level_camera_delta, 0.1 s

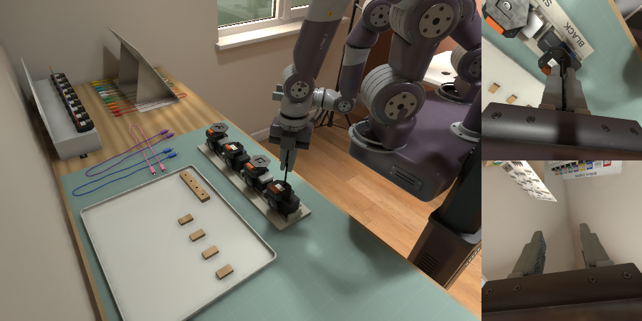R 129 465 971, -95 1 31, -31 1 -95, 50. L 120 491 607, 0 100 0, 95 0 -32, 8. Base. Camera 657, 0 62 79, 100 0 0

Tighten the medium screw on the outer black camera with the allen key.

R500500500 L501500500500442500492 B500500500
